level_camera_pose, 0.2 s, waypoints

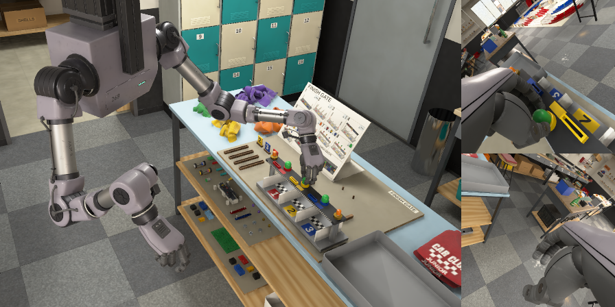R -114 879 788, 0 100 0, 86 0 -51, 43, tips 15 18 124, 23 76 125, 5 76 125, -11 40 65, -27 38 59. L 329 1031 1346, 0 100 -4, -25 4 97, 17, tips 16 -31 123, 22 -64 125, 5 -63 125, -12 -43 56, -28 -40 51. Base. Camera 1203, 2 57 82, 100 -4 0
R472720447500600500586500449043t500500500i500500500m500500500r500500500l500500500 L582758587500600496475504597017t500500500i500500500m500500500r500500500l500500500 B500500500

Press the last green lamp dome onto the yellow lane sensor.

R472720447500600500586500449042i500501500 L582758587500600496475504597005t499501500
